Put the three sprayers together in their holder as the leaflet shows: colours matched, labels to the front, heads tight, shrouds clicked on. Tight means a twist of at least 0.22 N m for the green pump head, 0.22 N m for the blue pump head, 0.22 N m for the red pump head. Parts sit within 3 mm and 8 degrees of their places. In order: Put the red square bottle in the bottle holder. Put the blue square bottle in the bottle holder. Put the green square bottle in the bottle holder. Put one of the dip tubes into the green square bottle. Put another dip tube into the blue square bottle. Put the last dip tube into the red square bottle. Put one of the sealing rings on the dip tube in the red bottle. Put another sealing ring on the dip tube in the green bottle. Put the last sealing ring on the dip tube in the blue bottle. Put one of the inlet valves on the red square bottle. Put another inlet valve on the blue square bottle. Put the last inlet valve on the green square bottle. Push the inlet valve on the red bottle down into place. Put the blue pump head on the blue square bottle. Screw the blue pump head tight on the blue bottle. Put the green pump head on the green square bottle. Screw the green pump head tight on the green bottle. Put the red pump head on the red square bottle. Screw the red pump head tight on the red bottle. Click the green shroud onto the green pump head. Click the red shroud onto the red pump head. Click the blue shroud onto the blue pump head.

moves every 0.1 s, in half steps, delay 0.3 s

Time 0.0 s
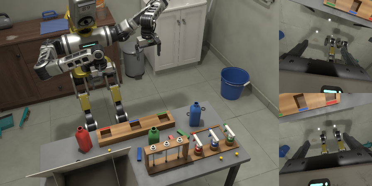C542 R442714506500600500405500468110e373676498 L503693539500600500405500468110e523645608

hold
R500494500 L500494500
R500482500e500482500 L500482500e500482500
R500464500e500464500 L500464500e500464500
R500452500e500454500 L500452500e500454500
R500450500e501452502 L500450500e498454501
R500452500e501454502 L500452500e498456501
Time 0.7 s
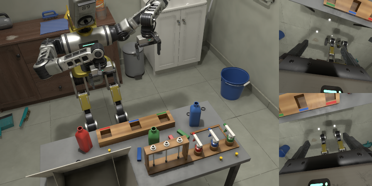C542 R442709506500600500405500468110e373672498 L504689539500600500405500468110e523641608

R500462500e500460500 L500460500e500460500
R500474500e499470498 L500474500e504466500
Re499486498
R500500500
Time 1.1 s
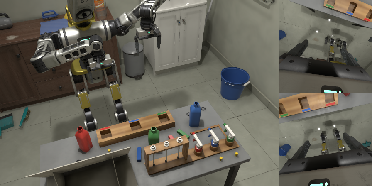C542 R442699506500600500405500468110e373662498 L504678539500600500405500468110e523632608

hold
hold
hold
B501500502
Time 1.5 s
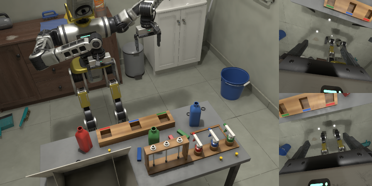C542 R442699506500600500405500468110e373661498 L504677539500600500405500468110e523630608

B503500508
B506500518
B509500529
B513501539
L501500502 B517501549
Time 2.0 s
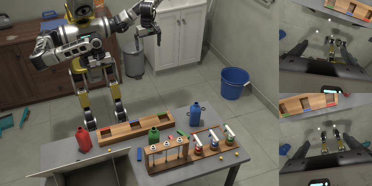C542 R445698506500600500406500465110e375661496 L505677540500600500406500465110e523630609

R503500501 B520501558
B521501565
B523501571
L501500502 B525502575
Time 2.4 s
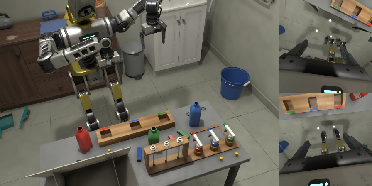C542 R458698506500600500411500455110e393661487 L514677547500600500411500455110e524630620

R502500499 B526502578
B527502580
B527502581
B526502579
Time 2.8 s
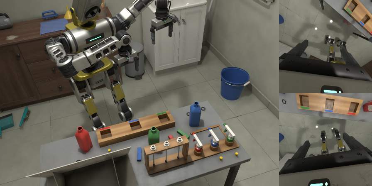C542 R484698511500600500425500434110e423661478 L529677565500600500425500434110e521630636

B525502576
B524502572
B522501567
B520501559
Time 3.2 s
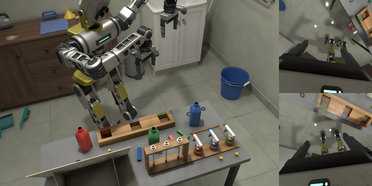C542 R505698520500600500440500420110e456661475 L538677582500600500440500420110e514630652

B517501551
B514501542
L500500500 B510500532
R497500499 L499500498 B507500521
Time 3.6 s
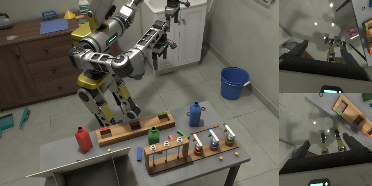C542 R524698534500600500458500409110e481661478 L543677601500600500458500409110e506630663

B503500510
R498500496 L501500497 B502500499
R499500498 B503500488
B506500478
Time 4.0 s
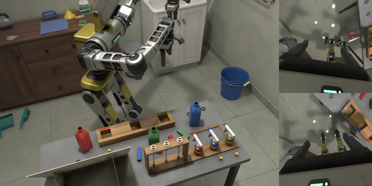C542 R529698539500600500464500407110e491661481 L543677607500600500464500407110e503630666

L501500497 B509500467
B511499458
R501500497 B514499449
L501500497 B516499441
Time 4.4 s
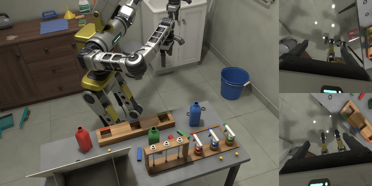C542 R529698534500600500460500408110e487661476 L547677601500600500460500408110e511630661

B518499433
R499500498 B519499428
B520499424
B521498421
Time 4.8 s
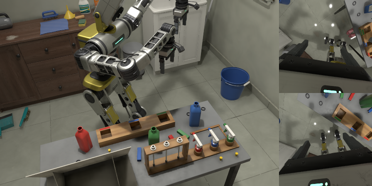C542 R528698516500600500446500416110e476661465 L556677580500600500446500416110e531630643

B522498419
L499500498 B522498419
B521499421
B520499423
